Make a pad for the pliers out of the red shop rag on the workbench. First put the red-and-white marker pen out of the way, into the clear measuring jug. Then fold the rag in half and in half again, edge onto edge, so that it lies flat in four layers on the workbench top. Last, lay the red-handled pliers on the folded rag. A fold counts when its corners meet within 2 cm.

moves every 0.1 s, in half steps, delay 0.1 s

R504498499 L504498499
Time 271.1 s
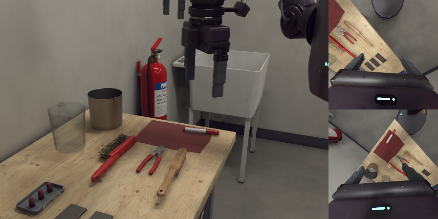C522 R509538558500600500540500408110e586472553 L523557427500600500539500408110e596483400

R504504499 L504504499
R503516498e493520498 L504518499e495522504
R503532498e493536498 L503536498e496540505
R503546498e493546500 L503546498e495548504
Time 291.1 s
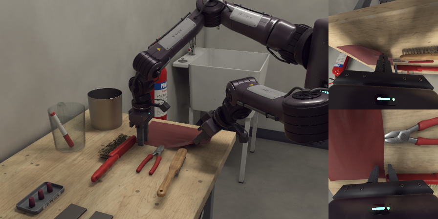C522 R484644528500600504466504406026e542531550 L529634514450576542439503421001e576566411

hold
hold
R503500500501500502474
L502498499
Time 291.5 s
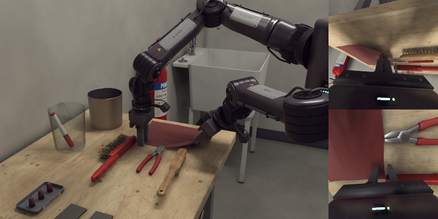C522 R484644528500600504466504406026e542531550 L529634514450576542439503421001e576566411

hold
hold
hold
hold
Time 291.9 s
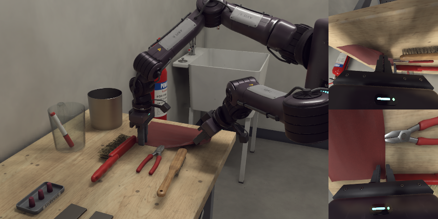C522 R484643528500600504466504406002e542531550 L529634514450576542439503421001e576566411

R503502498
hold
R504494499
R505474504
R506456505
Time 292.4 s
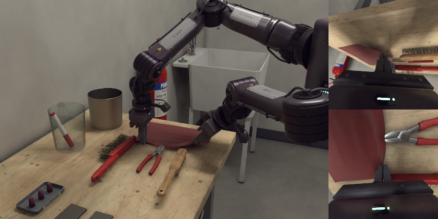C522 R484642528500600504466504406002e543530551 L529634514450576542439503421001e576566411

R506450501
R504460499
R502478499
hold
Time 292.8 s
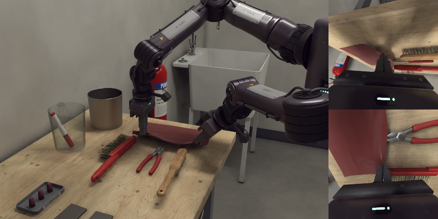C522 R484634529500600504466504406002e545526553 L529634514450576542439503421001e576566411

hold
hold
hold
R506480495 L504478489
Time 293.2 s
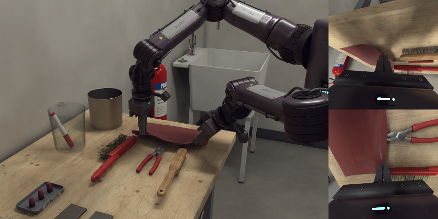C522 R484634529500600504466504406002e545526553 L529634514450576542439503421001e576566411

R507464490 L505460476
R506460481 L503458465
R505464474 L501462459
R501470469 L497470457
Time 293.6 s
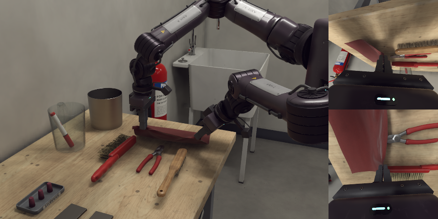C522 R485626525500600504466504406002e546523552 L529625507450576542439503421001e576563403

R500478470 L498480461e503484470
R500488483 L500488477
hold
hold
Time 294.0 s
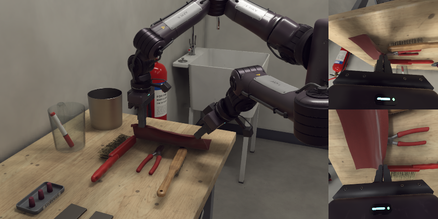C522 R484624521500600504466504406002e545521550 L529622502450576542439503421001e576561399

hold
hold
hold
R505498496
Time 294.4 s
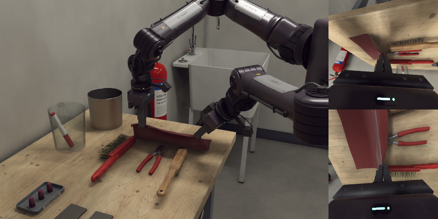C522 R484624521500600504466504406002e545521550 L529623502450576542439503421001e576561399

R505498496 L503498498
L503498498
hold
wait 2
R505494516496500498500 L510496523503500498500
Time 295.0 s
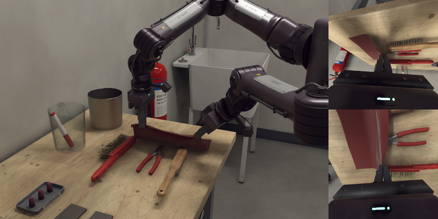C522 R484624521500600504466504406002e545521550 L529623502450576542439503421001e576561399

R509490536492498499500 L516494548508500497500
R515490554482498503500 L519494561514502495500
R521492564478500507500 L522494561521506491500
R524500565473500508500 L523496553527510489500
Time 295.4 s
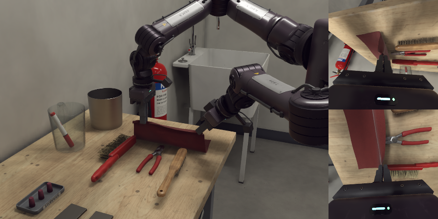C522 R486622530499600494467494406002e554525564 L531622512453574548438511422001e576565404

R526510561472500509500 L519498541530512490500
R524526555479502509500 L516508541530512490500e510536490
R522538549489500506500 L518520547528512491500e509538506
R519546541 L521536547519508495500e509538521
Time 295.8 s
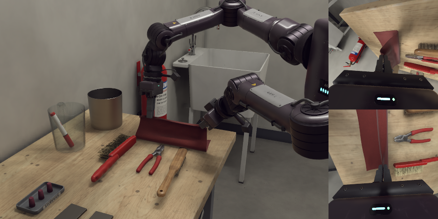C522 R491626543492597476467475409002e567540579 L535623523464565567434532433001e578573403

R515550529500500500500 L520550543509504498500
R510546517 L513552530
R509538508 L509548516503500500500
R507530502 L506540505
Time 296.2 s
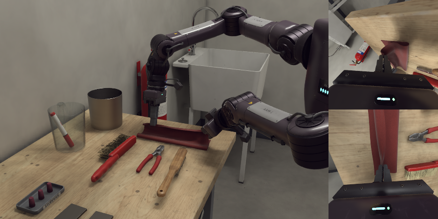C522 R492638549493597476468475409002e567544580 L538634532467561572432538437001e580580408

R504522499498500501516 L504530499500500500517
R504506499 L503512498
R506494501 L503496498
L502492499
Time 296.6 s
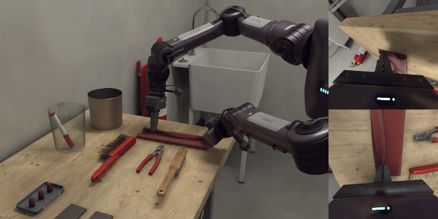C522 R493641549492597475468474409005e566544580 L538639532467561572432538437001e581582409

R504496499
hold
R506492501 L506496501
R509484516501502502500 L510488513e495490516
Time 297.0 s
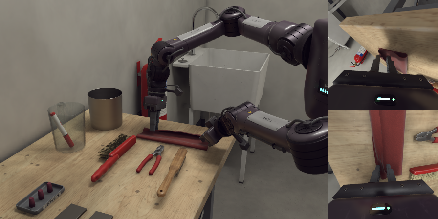C522 R493641549492597475468474409018e567544580 L538639532467561572432538437018e580582409

R515476529e522524513 L512476526
R516464521500500500500e517514510 L511464522
R512456509e507488502 L506458508e495488506
R512470499e500482497 L503470498
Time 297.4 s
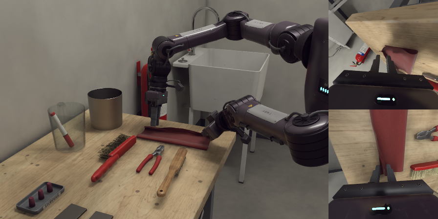C522 R493634553492596475468474409018e570547582 L540632537467561572432538437018e579578412

hold
L500496497
hold
hold
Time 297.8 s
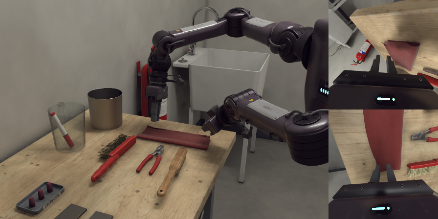C522 R494633553492597475468474409018e571545582 L539630536467561572432538437018e579578412

hold
hold
hold
L503498500
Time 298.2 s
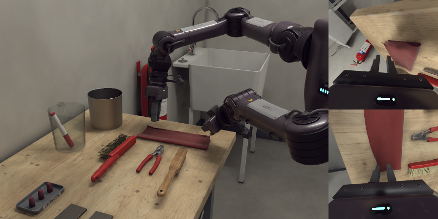C522 R494633553492597475468474409018e571545582 L540630536467561572432538437018e579578412

hold
hold
hold
R507496500 L500500497495506506500
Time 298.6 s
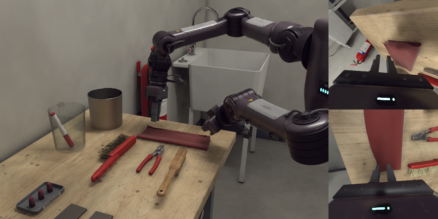C522 R494633553492597475468474409018e571545582 L540630536467561572432538437018e579578412

L499502496491514512500
L497504492488518514500
L494508489486520518500
L494510489486522521500
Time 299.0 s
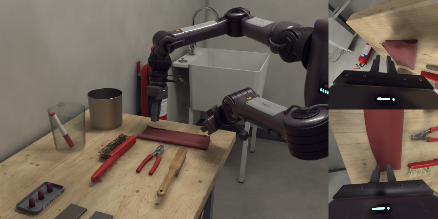C522 R494633553492597475468474409018e571545582 L539631535469563571423527442018e578574413

L493514488487522520500
L495514486490520520500
L496518485490520520500
L496522485490518517500
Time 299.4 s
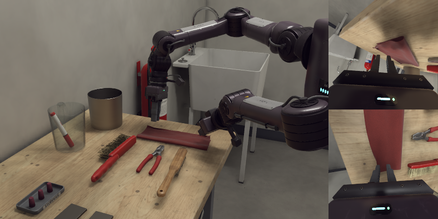C522 R494633553492597475468474409018e571545582 L537635533471565570411509454018e577571413

L498526487495514514500e504514499
L500524490499508508500e506522498
L504520492500502503500
L521510491
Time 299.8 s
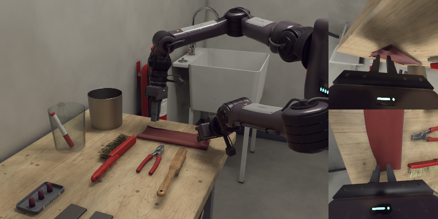C522 R494633553492597475468474409018e571545582 L536641530471565570407500462018e577573412

L537502489
L548500487
L548500487
L547502489
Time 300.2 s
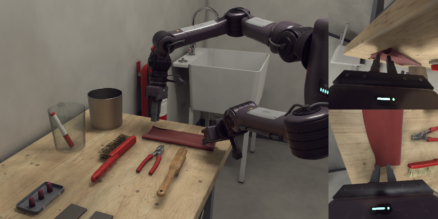C522 R494633553492597475468474409018e571545582 L543641528471565570407500462018e578575407

R510498500502500499508 L543498490
R520498500506500498500 L532480496
R534500499513500498500 L519462506500500500507e494480505
R543498500518502497500 L525460523
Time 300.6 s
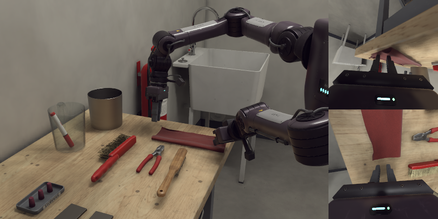C522 R496633553493597479467478408026e571542582 L550639527471565570408500462018e578573405

R548500501518502494500 L536466538
R544500502516500495500 L537480539
R534502502513500498500 L530490533
R520500500 L517496520
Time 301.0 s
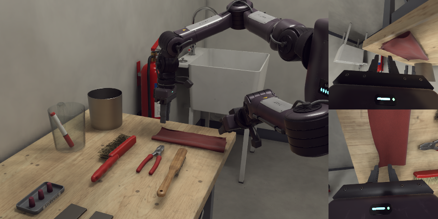C522 R505634553497600492466491406026e573537582 L557633535471565570407500462025e577573411

R509498498502500499500
hold
hold
R496514505502500499500 L503516500500496503500e505516506
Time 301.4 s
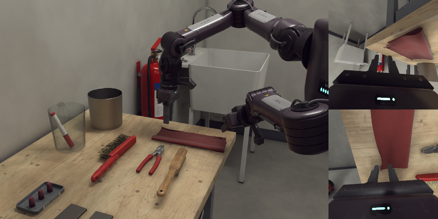C522 R506634553497600493466493406026e573536582 L558633536471565570407500462025e577573412

R491530512 L504532502498494504500e513538510
R495536514502500499500 L505534504498496504500e516546508
R497530510503500500500 L504530502e518544504
R502524503 L503522498e516534501
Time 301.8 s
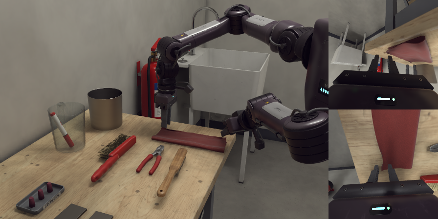C522 R504640555498600495466494406026e570547582 L559639537468565569409497460025e581582413

R507516500 L503514498e511524502
R507506500 L503508498
L503504498
hold
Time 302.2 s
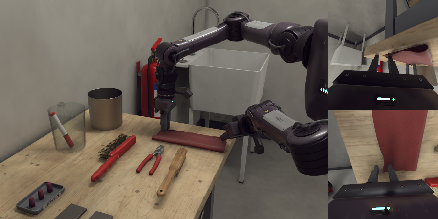C522 R503643555498600495466495406026e570549582 L559642537467565569409497459025e582585413

hold
R506500501500500500474 L502504499497500500474
hold
hold
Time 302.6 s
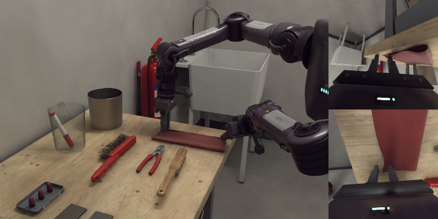C522 R503643555498600495466495406026e570550582 L559642537467565568409497459025e582585413

hold
hold
L504504499
hold
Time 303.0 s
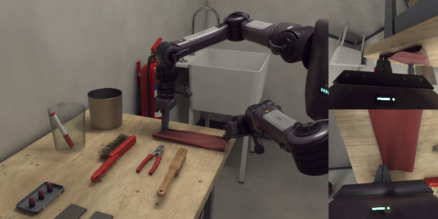C522 R503643555498600495466494406002e570549582 L558641537467565568409496459001e582585413

hold
R504492499 L505492496
R504472495 L501472492
R500456487e498468497 L498454487
R501448482e491462492 L498450481
